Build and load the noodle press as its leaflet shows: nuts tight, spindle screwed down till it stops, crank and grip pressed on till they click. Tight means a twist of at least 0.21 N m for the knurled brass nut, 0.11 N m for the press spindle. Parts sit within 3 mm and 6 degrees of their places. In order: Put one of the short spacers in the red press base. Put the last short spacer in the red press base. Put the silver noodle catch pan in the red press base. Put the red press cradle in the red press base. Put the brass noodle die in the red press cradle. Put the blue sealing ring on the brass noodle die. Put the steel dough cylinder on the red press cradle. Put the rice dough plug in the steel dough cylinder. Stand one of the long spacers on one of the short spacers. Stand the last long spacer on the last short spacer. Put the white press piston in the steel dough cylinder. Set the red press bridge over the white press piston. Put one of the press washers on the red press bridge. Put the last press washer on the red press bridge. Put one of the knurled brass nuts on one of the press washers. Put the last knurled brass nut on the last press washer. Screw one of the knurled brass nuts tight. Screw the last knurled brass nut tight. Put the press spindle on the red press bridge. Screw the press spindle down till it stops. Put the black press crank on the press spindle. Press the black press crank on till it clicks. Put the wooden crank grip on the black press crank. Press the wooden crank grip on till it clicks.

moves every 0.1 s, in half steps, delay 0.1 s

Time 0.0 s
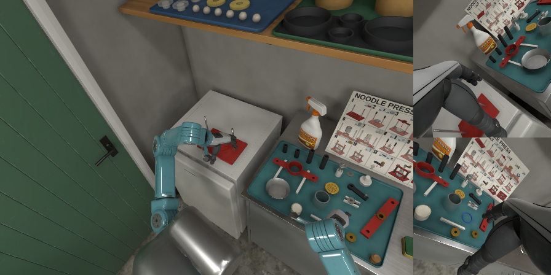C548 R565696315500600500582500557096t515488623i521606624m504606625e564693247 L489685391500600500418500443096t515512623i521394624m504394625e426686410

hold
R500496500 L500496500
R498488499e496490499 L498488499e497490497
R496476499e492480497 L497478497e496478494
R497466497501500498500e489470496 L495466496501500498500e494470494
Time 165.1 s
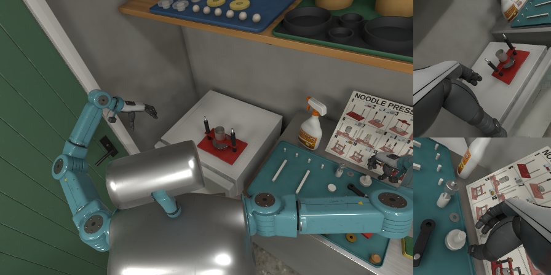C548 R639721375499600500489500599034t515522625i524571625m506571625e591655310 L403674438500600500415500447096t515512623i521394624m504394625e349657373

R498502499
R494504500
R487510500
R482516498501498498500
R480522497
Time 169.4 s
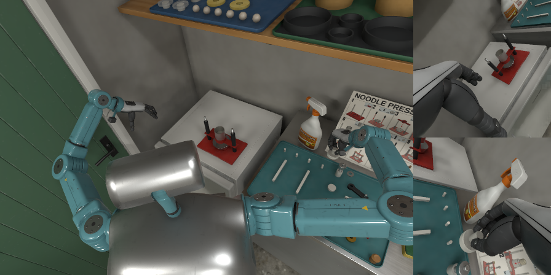C548 R595700396501600499488501599010t515535624i524560625m506559625e588640303 L403674438500600500415500447096t515512623i521394624m504394625e349657373

R401482555
R401482555e507506547
R401482555e511524554
R399484554
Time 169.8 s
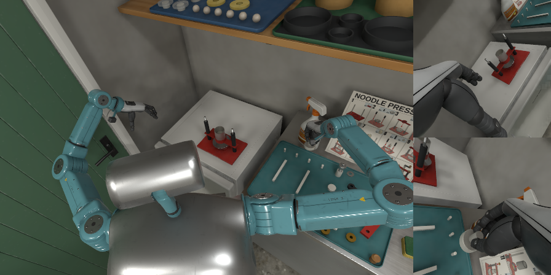C548 R575696407501600499488501599010t515535624i524560625m506559625e590642313 L403674438500600500415500447096t515512623i521394624m504394625e349657373

R399482554
R402482553
R404482554
R403482556
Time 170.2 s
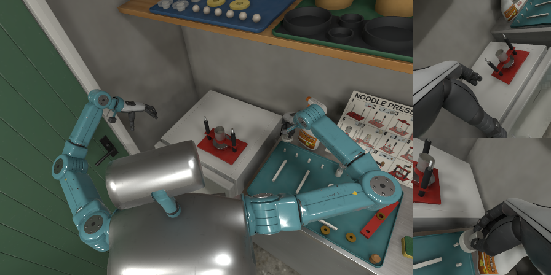C548 R554693419500600500488500599010t515535624i524560625m506559625e590665333 L403674438500600500415500447096t515512623i521394624m504394625e349657373

R401482555
R399480554
R399480554
R400482552
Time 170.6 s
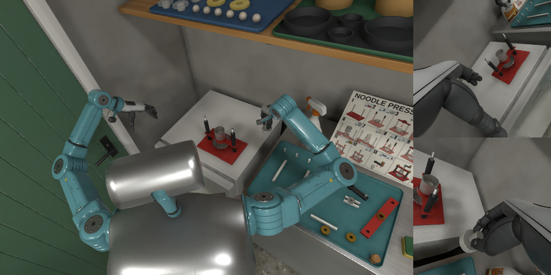C548 R533689430500600500488500599010t515535624i524560625m506559625e576678359 L403674438500600500415500447096t515512623i521394624m504394625e349657373

R400484552
R400482552
R402482553
R402482553502500501500e419480565
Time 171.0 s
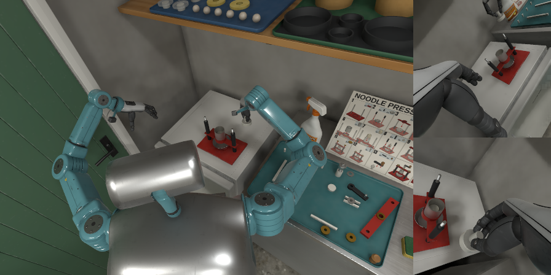C548 R512685441500600499488501599010t515535624i524560625m506559625e560677376 L403674438500600500415500447096t515512623i521394624m504394625e349657373

R402484553e419474557
R404488554
R414504549
R428524539
